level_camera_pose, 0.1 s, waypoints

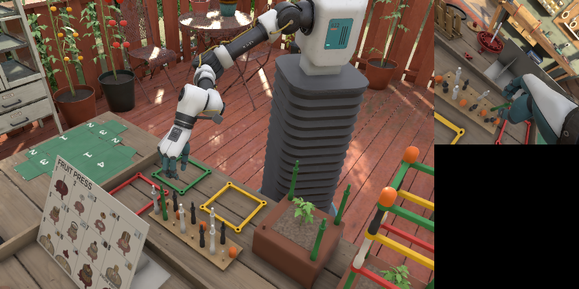R -113 640 734, 1 100 -1, -55 0 -84, 27, tips 15 26 125, 23 68 126, 6 68 126, -10 41 66, -21 39 59. Base. Camera 869, 0 59 81, 100 0 0
R472660433501600499445500416027t500500500i500500500m500500500r500500500l500500500 B500500500

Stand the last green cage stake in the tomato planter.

R459666433500600499438499422028i500501500
